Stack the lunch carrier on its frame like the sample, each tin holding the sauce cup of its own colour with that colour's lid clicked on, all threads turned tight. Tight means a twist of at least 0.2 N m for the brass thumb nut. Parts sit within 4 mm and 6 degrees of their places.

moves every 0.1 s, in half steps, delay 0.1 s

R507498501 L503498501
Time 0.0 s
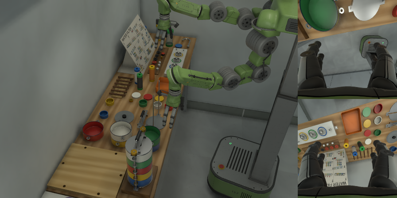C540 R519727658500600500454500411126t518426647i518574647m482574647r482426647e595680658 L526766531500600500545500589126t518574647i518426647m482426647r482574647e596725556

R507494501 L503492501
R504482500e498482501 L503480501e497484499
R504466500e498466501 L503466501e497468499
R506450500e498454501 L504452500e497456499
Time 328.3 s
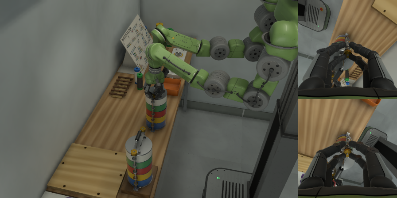C540 R510741585498600499600502496006t519489646i518511646m482511645r482488646e584699583 L501742543498600501400498504006t518511647i518489647m482491645r482512645e567698509

R517534493500618496500 L483532505496618495500m500497503
R515530489502618495500 L484530509495616498500m500497503r500499502
R512520486501616493500m500500502r500501502 L486520514495616498500m500496503r500499502
R508508488500600494500 L490508513495602498500r500499502
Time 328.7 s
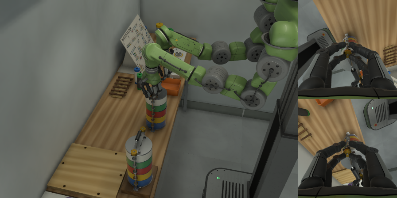C540 R513741583498600500562501422006t519489646i518511646m482511646r482488646e586705582 L497741545499600501438498578006t518511647i518489647m482490646r482511646e564692510

R501500497500522496500m500501502 L499500503497522497500m500496503r500500502
R496494506501438497500 L508494492497436499500
R493494509501396497500e494484502 L514492488498396501500e512512493
R495494509500396500500 L519494488501396502500r500501500e512514493
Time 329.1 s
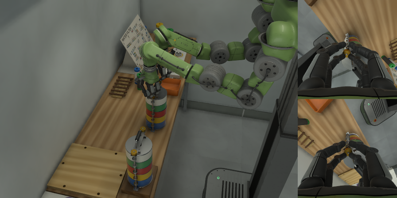C540 R512741584500600500580500440006t519489646i518511646m482511648r482490647e585702582 L497741545500600500420501560006t518511647i518489647m482487648r482510648e565692510

R498494505500434500500r500499499 L514494492501434502500m500500499r500501499
Rm500499499 Lm500502499
L504500498m500502498
Re513454501 Lm500502499
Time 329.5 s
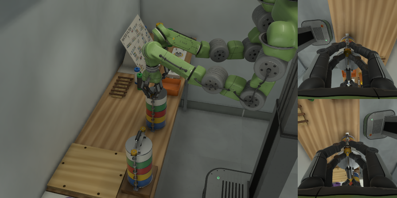C540 R511740585500600500594500465006t519489646i518511646m482511647r482489647e585700583 L499740544500600500406500535006t518511647i518489647m482488647r482511647e566693509

Re513454501
L502500499500500500500
R499500498500474500500 L506500500500474500500
R494500500500430500500 L514500498500430500500
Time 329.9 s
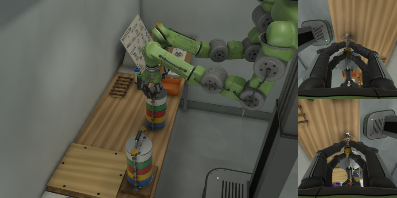C540 R511740585501600500596499472006t519489646i518511646m482510647r482489647e585700583 L499740544500600500404500528006t518511647i518489647m482489647r482511647e567694509

R489500500501398502500 L519500499500398500500
R486498497499388503500 L520500502500388500500
R486504493498388501500e488468498 L518504506500386500500
R487510490500386500500e492470497 L516512508500386500500
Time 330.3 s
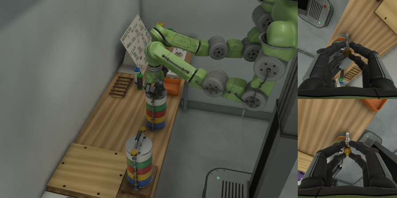C540 R507741584501600500587500550006t519489646i518511646m482510647r482489647e583694583 L503741544500600500414499450006t518511647i518489647m482489647r482511647e568699509

R495518493501438502500 L509520507500438500500e499514503
R508528503500528500500m500501500 L498526496499528498500e499500498
R516534508500592500500 L492532490498592496500e496492495
R518534508499614498500m500501501 L485532491498612496500m500499501e494488496
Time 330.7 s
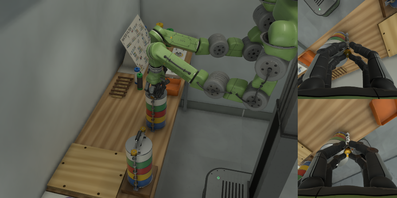C540 R508741585499600500588501547006t519489646i518511646m482510645r482489645e583695583 L503742544498600500412499453006t518511647i518489647m482490645r482512646e568699509

R519532503498616496500m500502502r500500502 L483532496497616497500r500499501
R519532499500616496500 L482530499497618497500m500498502
R519532494502616495500m500502503 L482530503496618495500r500499502
R518532492502618495500m500503503r500500503 L483530507494616496500m500498503
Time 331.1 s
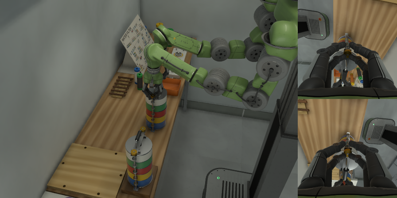C540 R511741585497600499594502465006t519489646i518511647m482510645r482489645e585701583 L499742544499600502407498536006t518511647i518489647m482489645r482511645e566694509

R517524489500618494500 L487524510495616498500r500499502
R514514486500616494500m500503503 L490512513496616500500
R509504490500566494500m500504503 L495504509497566499500
R500496500500474496500 L503496497497476499500m500498502
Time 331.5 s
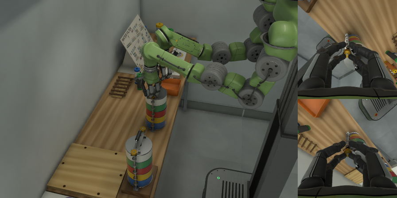C540 R513741583498600500548501412006t519489646i518511646m482510647r482490647e587704582 L496741546500600500452500588006t518511647i518489647m482489647r482509647e564689510

R495494509501412497500 L511492489498412501500r500501501
R493494509502392499500 L518492486501390502500r500501500
R492494506500388500500r500499499 L521494489501388502500m500501499
R491498504500388500500m500500499r500500499 L523498493500388500500
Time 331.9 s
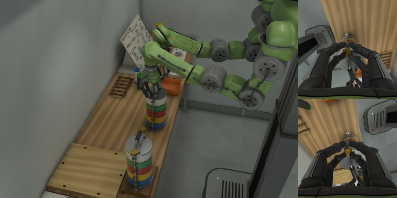C540 R511740585500600500595500468006t519489646i518511646m482513649r482489648e586698583 L499740544499600500405499532006t518511647i518489647m482488648r482511647e567694509

R487500501500388500500m500498498r500500499e494488500 L521502498499388498500e504516500
R484500498501386502500 L519502503499386498500m500501499r500500499
R484504494500386500500 L516504506500386500500
R488512492500388500500 L515512509500388500500
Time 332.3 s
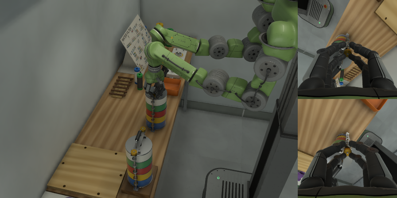C540 R507741584501600500586499551006t519489646i518511646m482511647r482489647e583694582 L503741544500600500414500449006t518511647i518489647m482489647r482510646e568699509

R496518495 L510520504
R510528502501528502500 L500526496499528498500
R516534508500592500500 L492532490499592498500m500499501r500501501
R520534507499614498500r500499501 L485530491497612497500m500498502
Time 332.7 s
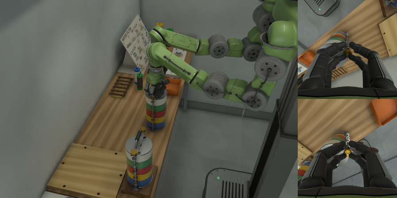C540 R508741585498600500588502547006t519489646i518511646m482510645r482489646e583696583 L503742544498600501412499453006t518511647i518489647m482490645r482511645e568700509

R520534502500616496500m500501502 L482530494497616497500
R519532499500616496500 L482530499496618495500r500500502
R517532495500616496500r500500502 L482530503495616498500m500497503
R518532491500616496500m500502503 L483530507495616498500
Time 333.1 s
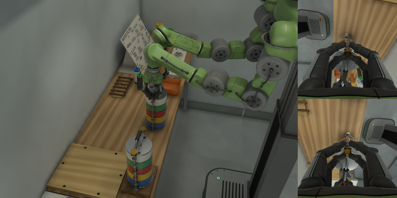C540 R511741585497600499593502464006t519489646i518511646m482510645r482489645e585702583 L499742544498600501407498535006t518511647i518489647m482490645r482511645e566695509

R516524487500616496500 L485524511495616498500m500497503r500501503
R511512485500616494500r500500502 L488512514497616497500
R505504491501566493500m500504503r500500502 L495502509497566499500m500497503
R499496503502476495500r500500502 L503496497497476499500m500497503
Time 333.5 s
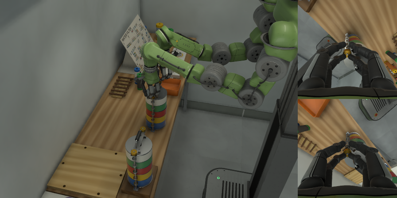C540 R513741583499600500548501412006t519489646i518511647m482510647r482490647e587705582 L496741546500600501452500588006t518511647i518489647m482489647r482509647e564690510

R495494509501412497500 L511492489498412501500m500497502r500504502
R493494509500390500500e495484504 L518492486501390502500e512514493
R492494508500386500500m500502501 L521494489501386502500m500499500r500500499
R489498505500388500500m500500499r500500499 L521498493500386500500m500502498r500499498
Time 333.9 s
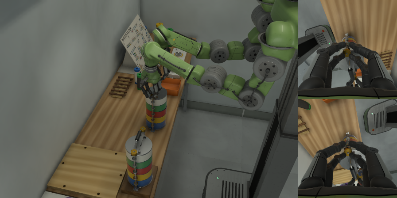C540 R511740585500600500595500468006t519489646i518511646m482513648r482489648e585700583 L499740544499600500405499532006t518511647i518489647m482486649r482512648e567694509

R486500502500388500500m500499498 L521502498499386498500
R486502497500386500500 L518502501499388498500
R486502493499386503500m500499499r500500499 L516506506499388498500
R487510490499388503500 L515512509500388500500
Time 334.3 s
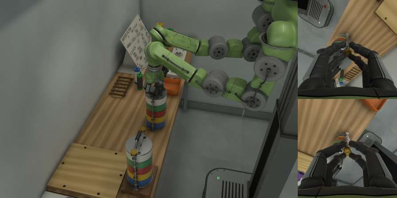C540 R507741584500600500586500550006t519489646i518511646m482511647r482489647e583695583 L502741544500600500413500450006t518511647i518489647m482489647r482511647e568699509

R495518493 L510518504500438500500e503514501
R508528503500528500500 L500526496500528500500e501498497
R516534508500592500500m500500501r500499501 L492532490499590498500
R520534507499614498500 L487532490497612497500
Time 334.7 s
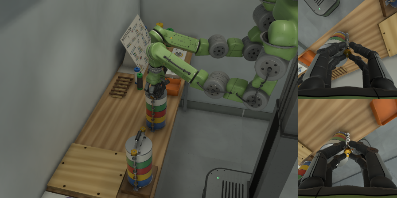C540 R508741585498600499588502547006t519489646i518511646m482510645r482489645e583696583 L503742544498600501412499453006t518511647i518489647m482490645r482511646e568699509

R519532503500618496500m500501502 L482530494496616495500
R519532499500616496500r500500502 L482530499496618495500m500498502r500499502
R517532495502616495500m500502503 L482530503497618497500
R518532491502618495500 L483530507495616498500m500498503
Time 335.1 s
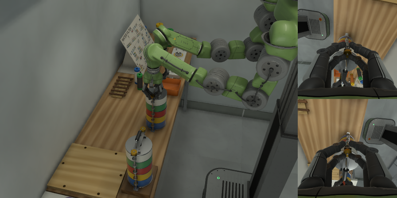C540 R511741585497600499594502465006t519489646i518511647m482510645r482489645e585702583 L499742544498600502407498535006t518511647i518489647m482489645r482511646e566694509

R517526489500618496500m500502503 L487524510495616498500
R512514486500616494500m500503503r500500502 L488512514495616498500m500499503
R505504491500566494500m500504503 L495504509497566499500r500501502
R499496503500476496500r500500502 L503496497500476500500
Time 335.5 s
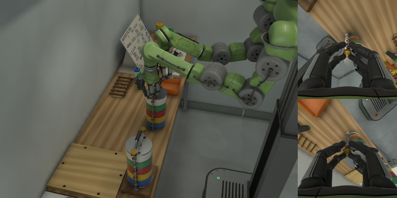C540 R513741583498600500548501412006t519489646i518511647m482510647r482489647e587705582 L497741546500600500452500588006t518511647i518489647m482489647r482510647e564689510

R495494509501412497500m500504502e498488501 L511492489498412501500e510508494
R493494509502390499500 L516492487498392501500
R496494506502412499500 L518494491500414500500r500500499
R501496502500458500500m500501500r500500499 L513498495500458500500m500501499
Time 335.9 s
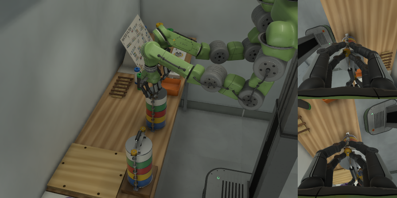C540 R511740585500600500592500461006t519489646i518511646m482513648r482489648e585701583 L498740544500600500408500539006t518511647i518489647m482488648r482511648e566692509

R503498501m500499498 L506500498500488500500
Rm500498498 Lm500501499
Rr500500499 Lm500500499
hold
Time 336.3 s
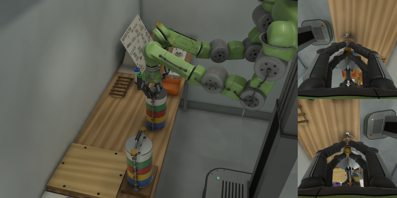C540 R511740585500600500594500465006t519489646i518511646m482511647r482489647e585701583 L499740544500600500406500534006t518511647i518489647m482489647r482511647e566693509

R502498499500492500500 L504498498500492500500
R496498500500452500500 L509500496500454500500
R489500500501410502500 L516500498500412500500
R487500499501392502500 L520500501500392500500
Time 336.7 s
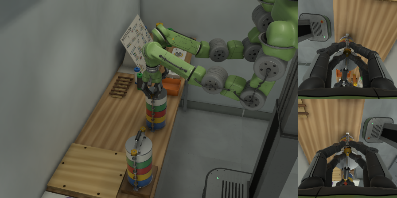C540 R510740585500600500600500500006t519489646i518511646m482511647r482489646e584699583 L500740544500600500400500501006t518511647i518489647m482489647r482511647e567695509

R485500495500388500500 L520502502500388500500
R486506493500388500500e488470498 L518508506500388500500
R490516491498402501500e497476497 L513516510500402500500
R501526497498482501500e503508501 L503528503500482500500e498516505
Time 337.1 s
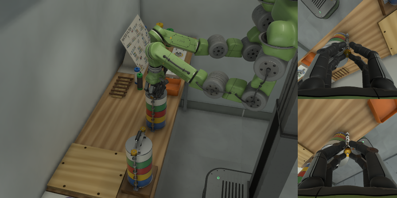C540 R506741584500600499570500572006t519489646i518511646m482511646r482490646e582693582 L503742545499600500430499429006t518511647i518489647m482489646r482511646e569701509

R514540507500566500500e503522501 L495540493499566498500e497506497
R518542508499608498500r500499501 L490542491498606496500
R519542505501616497500m500500502 L486540493496616495500m500499502
R520540501500616496500r500500502 L483540496494618496500r500499502
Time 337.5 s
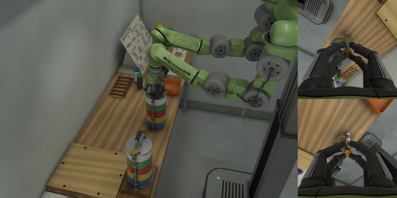C540 R509742585497600499599503517006t519489646i518511647m482510645r482488645e584696583 L501742544497600502401497484006t518511647i518489647m482490645r482512645e568699509

R518540497500616496500m500501503 L480540499494616496500m500498503
R517540493501616493500r500501502 L482540503493616494500
R515538489501616493500m500501504r500501503 L484536509494616496500m500498504r500498503
R512522486501618493500m500502504 L486522512494618496500m500497504
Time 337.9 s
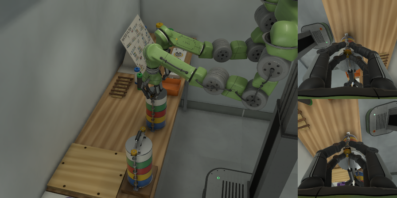C540 R513742584496600500578503437006t519489646i518511647m482510645r482488646e587702583 L498742544498600502423497563006t518511647i518489647m482490645r482512646e565694509

R508508488499602492500 L490508513495602498500
R499500498500522494500m500503503r500502502 L497500503497522497500
R494494507500438496500m500503502 L507494491497438499500m500497502
R493494509501398497500m500503501 L514492488498396501500
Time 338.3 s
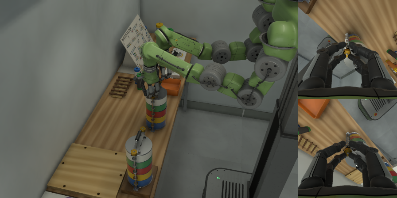C540 R512741584499600500565500424006t519489646i518511646m482511648r482490648e587701582 L496741545500600500435500576006t518511647i518489647m482488648r482510648e564691510

R493494509502388499500r500499499 L521494487498388501500r500501499
R492496506501388502500m500501499 L522496491500388500500m500501499
R490498502501386502500m500499498 L522500495500386500500m500502498r500501499
R487500499500388500500r500499499 L520502501500388500500
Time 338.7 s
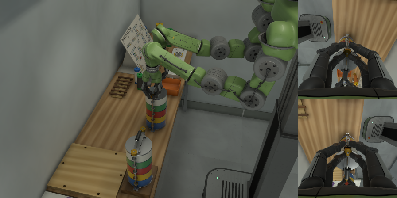C540 R510740585500600500600500499006t519489646i518511646m482512648r482489647e585695583 L500740543500600500400500501006t518511647i518489647m482489648r482510647e567697509

R485502495500386500500m500499499 L517502504500388500500
R486508493498388501500 L516508506499388498500e502520506
R490516491499404503500 L515516509499402498500e503512503
R501526497501482502500 L505528502500482500500e502506499
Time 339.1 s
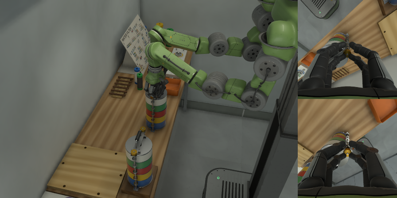C540 R506741584500600499570501572006t519489646i518511646m482511646r482490646e583691582 L503742545500600500430500429006t518511647i518489647m482490646r482511647e568701509

R513540505500566500500 L497540493499566498500
R518542508499606498500r500499501 L489542489498606496500m500498501
R519542505500616496500m500500502 L484540492496616495500
R518542501500618496500m500501503r500500502 L481540497496618495500
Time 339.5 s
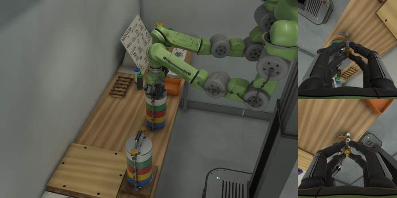C540 R509742585498600499599503517006t519489646i518511647m482510645r482488645e584696583 L501742544497600501401498483006t518511647i518489647m482491645r482512645e568698508

R518540497500618496500 L483540501494616496500m500497503
R517540493502616495500m500502503r500500503 L483540505494616496500m500497503r500499502
R515538489501616493500m500502504 L484536509494618496500
R512524486501616491500 L486522512494616496500m500496504r500499503
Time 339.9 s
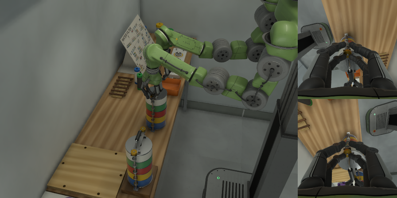C540 R513742584496600500578503437006t519489646i518511647m482510645r482488646e587702583 L498742544498600502423497563006t518511647i518489647m482490645r482512645e565693509

R508508488499602492500m500503504r500501503 L490506513494602496500
R501500497500522496500 L499498503497524497500
R494494507503438497500m500504502 L507492491498438501500m500496503
R493494509503398497500 L514492486498396501500m500496502
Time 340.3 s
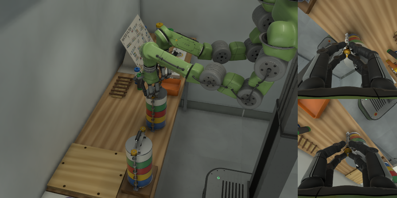C540 R512741584499600500566501424006t519489646i518511646m482511648r482490648e587701582 L496741545500600500435500576006t518511647i518489647m482488648r482510648e565691510

R494494507502388499500r500499499 L520494485498388501500r500501500
R492496506500388500500m500502500 L522498491500388500500m500502499r500501499
R488500503500388500500m500499498r500499498 L523500497500388500500m500503498e508518499
R487500499498386501500m500498498 L520500501500386500500
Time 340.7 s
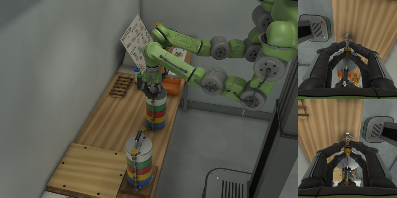C540 R510740585500600500600500499006t519489646i518511646m482513648r482489647e585695583 L501740543500600500400500501006t518511647i518489647m482488648r482511647e567696509

R485502495498388501500 L517502504500388500500
R486510493500388500500 L516510508499388498500
R490516491501402502500 L512518508499402498500
R501526497501482502500 L503526501500480500500
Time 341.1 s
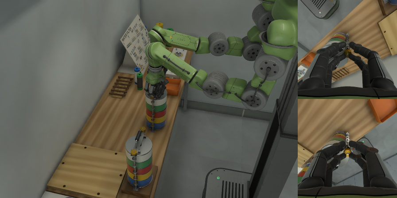C540 R506741584500600500570500572006t519489646i518511647m482511646r482489646e583690582 L503742545500600500430500429006t518511647i518489647m482490646r482510646e568701509

R511540506500566500500 L494540492499566498500
R516542508499606498500r500500501 L487542490498608496500
R519542505499616498500 L484540492496616495500
R518542501500618496500 L481540497494616496500m500498502
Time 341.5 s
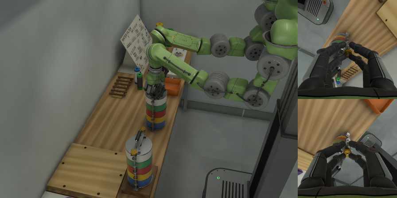C540 R509742585497600499599503517006t519489646i518511647m482510645r482488645e584695583 L501742544498600501401498483006t518511647i518489647m482490645r482512645e567700509

R518542497500616496500m500501503r500502502 L480540499494616496500r500499502
R517540493501616493500 L482540503494618496500m500497503
R515538489501616493500 L482536508494618496500
R512524486501618493500m500502503r500502502 L486522512494618496500
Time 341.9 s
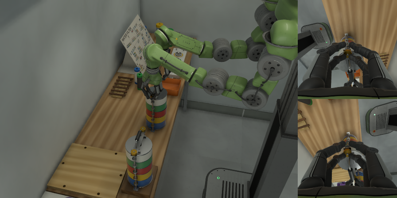C540 R513742584496600500578503437006t519489646i518511647m482510645r482488646e587701583 L498742545498600502423498564006t518511647i518489647m482491645r482510645e565694509

R510508487500602494500m500502503r500502502 L489506511495600498500m500496504r500501503
R501500497500522494500m500503503r500502502 L496496502497522499500
R497494508502436495500 L504492490498438501500m500495504r500504503
R495492509501398497500m500503502e496484502 L513492484498398501500m500495503r500504502e510510494
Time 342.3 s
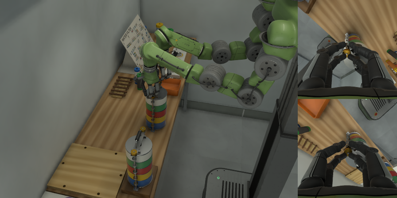C540 R512741584499600500566500425006t519489646i518511647m482511648r482491648e587701582 L496741546500600500435500576006t518511647i518489647m482489648r482510648e564692510

R494494507502396499500r500499500 L518492486498396501500r500502500
R498494505500434500500m500501500r500499499 L514494492498434501500m500499500r500500499
R503496501500476500500m500499498 L507498497500476500500m500502498
Rr500499499 Lr500499499
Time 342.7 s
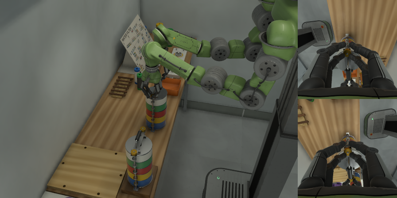C540 R511740585500600500594500466006t519489646i518511647m482512648r482490647e586698583 L499740544500600500406500535006t518511647i518489647m482487649r482511647e566694509

Lm500502498
hold
hold
hold
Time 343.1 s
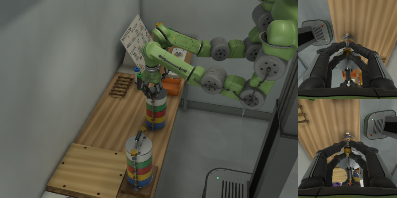C540 R511740585500600500594500466006t519489646i518511647m482511647r482489647e586698583 L499741544500600500406500535006t518511647i518489647m482489647r482511647e566694509

L504500500
hold
R503500501
hold
hold
